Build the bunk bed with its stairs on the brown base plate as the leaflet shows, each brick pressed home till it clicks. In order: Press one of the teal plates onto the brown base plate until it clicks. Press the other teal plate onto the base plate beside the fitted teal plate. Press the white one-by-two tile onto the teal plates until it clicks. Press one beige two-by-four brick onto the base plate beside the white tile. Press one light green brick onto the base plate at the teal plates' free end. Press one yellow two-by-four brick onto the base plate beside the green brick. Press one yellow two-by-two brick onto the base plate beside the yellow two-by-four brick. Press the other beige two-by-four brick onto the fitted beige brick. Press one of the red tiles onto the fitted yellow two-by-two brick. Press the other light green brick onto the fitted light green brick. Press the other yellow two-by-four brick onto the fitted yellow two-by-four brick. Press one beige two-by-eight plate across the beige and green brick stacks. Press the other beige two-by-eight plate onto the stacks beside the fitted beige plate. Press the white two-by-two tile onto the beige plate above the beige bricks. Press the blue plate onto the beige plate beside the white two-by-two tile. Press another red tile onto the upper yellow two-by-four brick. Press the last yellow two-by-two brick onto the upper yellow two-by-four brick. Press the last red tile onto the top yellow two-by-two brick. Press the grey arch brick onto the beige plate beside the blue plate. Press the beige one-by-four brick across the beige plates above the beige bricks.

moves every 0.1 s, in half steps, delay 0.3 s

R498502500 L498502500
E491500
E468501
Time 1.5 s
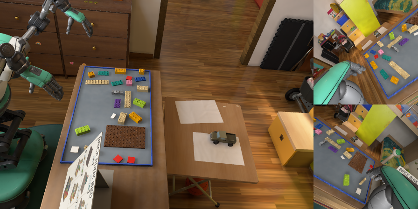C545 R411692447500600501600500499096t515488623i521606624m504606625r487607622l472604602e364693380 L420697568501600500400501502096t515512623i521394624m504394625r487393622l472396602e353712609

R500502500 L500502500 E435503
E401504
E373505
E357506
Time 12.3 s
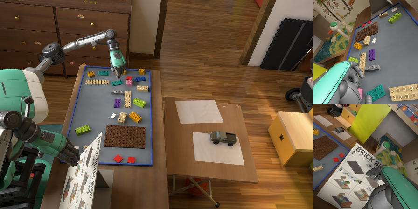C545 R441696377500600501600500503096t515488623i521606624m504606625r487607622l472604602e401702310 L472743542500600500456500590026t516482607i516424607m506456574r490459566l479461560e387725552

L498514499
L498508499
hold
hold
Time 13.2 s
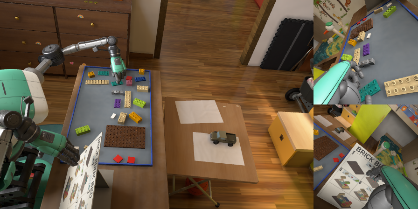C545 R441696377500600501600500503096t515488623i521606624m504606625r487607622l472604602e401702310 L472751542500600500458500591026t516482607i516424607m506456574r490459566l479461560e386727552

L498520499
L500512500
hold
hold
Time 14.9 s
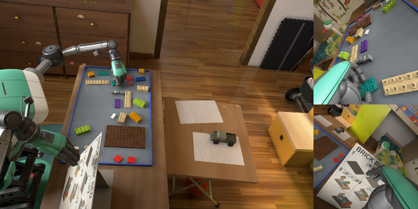C545 R441696377500600501600500503096t515488623i521606624m504606625r487607622l472604602e401702310 L473757542500600500458500591015t517476607i518435608m506456574r490459566l479461560e386728553

Lt500495497i501505496m500500498r500500498l500500498
Lt501492496i502508495m500500497r500500497l501500497
Lm500500497
Li502510495m500500497r500500497l501499497
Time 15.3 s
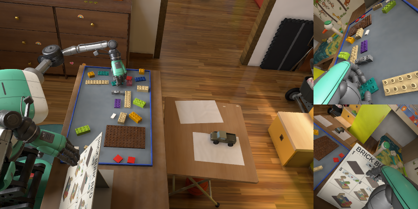C545 R441696376500600501600499503096t515488623i521606624m504606625r487607622l472604602e401702310 L473757542501600500458500591011t517474607i518439609m506456574r490459566l479461560e386728553

L500498500m500500497r499500497
L500492500m500500497l500500498
L500484500m500500497r500500497l500500498
L498480499
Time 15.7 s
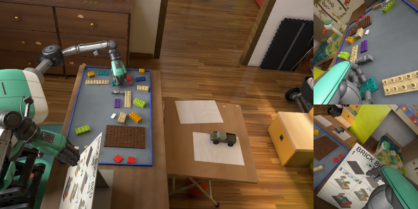C545 R441696377500600501600500503096t515488623i521606624m504606625r487607622l472604602e401702310 L473757542501600500458500591010t518472607i518437608m506456571r491460563l479461556e386728553

L498486499t499493496m500500497r500499497l500499498
hold
Lm500500497r500499498l500499498
L500502500
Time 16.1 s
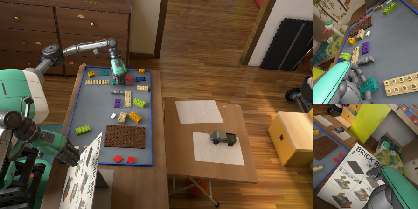C545 R441696377500600501600500503096t515488623i521606624m504606625r487607622l472604602e401702310 L473754542500600500458500591010t518472607i518437608m506456567r490460560l479460554e386728553

hold
Lm500499499r499499499l500499499
L500494496500502500500
L503480488
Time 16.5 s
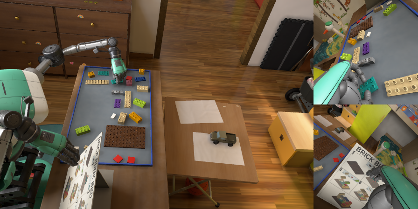C545 R441696377500600501600500503096t515488623i521606624m504606625r487607622l472604602e401702310 L473753542500600500458500591010t518472608i518437608m506456563r490459557l478459551e386728552

L509470466500504500500
L514470436500508500500
L519474411499512502500e529484492
L523482397501514503500
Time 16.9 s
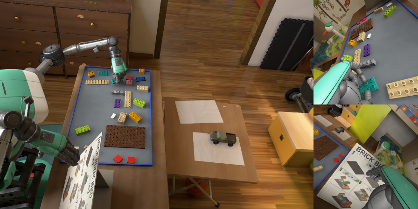C545 R441696377500600501600500503096t515488623i521606624m504606625r487607622l472604602e401702310 L473750540500600500459500591011t518472608i518437608m506455563r490458556l478458551e387727552

L525486391499514502500
L526494389499516502500
L525496391500516500500
L526498389500514500500e550484476
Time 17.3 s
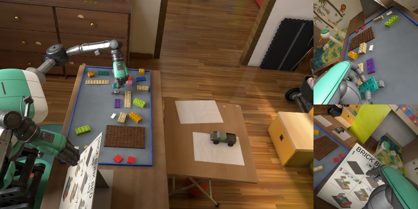C545 R441696377500600501600499503096t515488623i521606624m504606625r487607622l472604602e401702310 L477745521499600501467499594011t518472608i518437608m506455563r490458556l478458551e393725550

L523500390499514502500
L525502391499514502500
L525504391500514500500
L526506389498514499500e562486456
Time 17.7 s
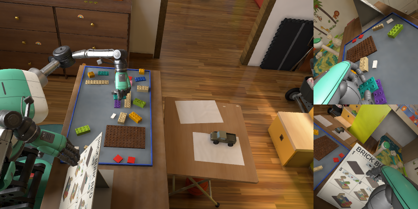C545 R441696377500600501600500503096t515488623i521606624m504606625r487607622l472604602e401702310 L480744501499600501476499597011t518472608i518437608m506455563r490458556l478458551e402723546

L525510391498516499500e560486452
L525514394499514502500e558490447
L522518406499512502500e553496448
L515522425500510500500e540498457
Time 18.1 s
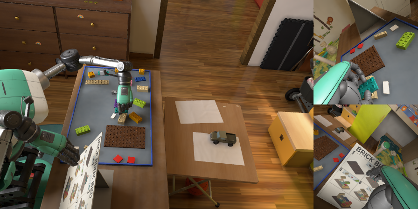C545 R441696377500600500600500503096t515488623i521606624m504606625r487607622l472604602e401702310 L485745475498600501488499599011t517472608i518437608m506455563r490458556l478458551e414721538

L509526451t500493495i501509496r500499499
L504524479498502499500
L500520496
L501512503
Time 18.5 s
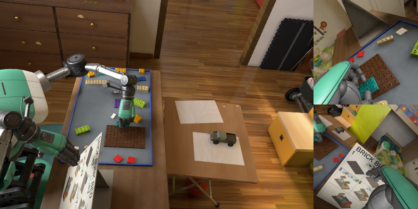C545 R441696376500600501600500503096t515488623i521606624m504606625r487607622l472604602e401702310 L488748457496600502497498600011t517472608i518437608m506455563r490458556l478458551e425721527

L499506502
hold
hold
hold
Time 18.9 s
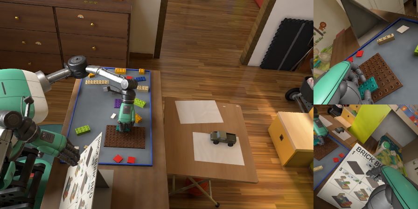C545 R441696377500600501600500503096t515488623i521606624m504606625r487607622l472604602e401702310 L489751455497600501497499600011t518472607i517437609m506455563r490457556l478458551e426722526

L498510499497502498500
L494516499493504496500
L494518499493504496500
L497516501
L500510500
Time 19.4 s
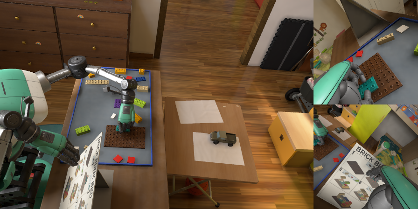C545 R441696376500600501600500503096t515488623i521606624m504606625r487607622l472604602e401702310 L489753455498600499498501600011t518472607i517437609m506455563r490457556l478458551e425723526

hold
hold
L500504500t500495498i502508496
Lt500498499i501503499
Lt500501500i500499500
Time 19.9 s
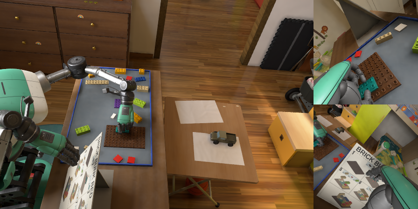C545 R441696377500600501600500503096t515488623i521606624m504606625r487607622l472604602e401702310 L488754455499600497499503600011t518472607i518437609m506455563r490457556l478458551e424725528

L500502500
L500494500t499503500i499498500
L500488500t500496500i500502499m500501512r500503510l501503509
L507488500504498498500t500494500i500502499
L513494501507498497500t500495499
L512498500505498499500t500497499r500500503
L504502500
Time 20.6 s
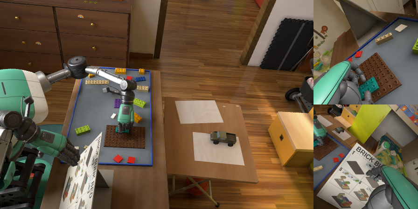C545 R441696377500600501600500503096t515488623i521606624m504606625r487607622l472604602e401702310 L488753455499600497499503600012t517473607i517436609m506456565r490458558l478459553e425724528

Lt500498500
L499502502t500498500
Lt500498500
Lt500498500
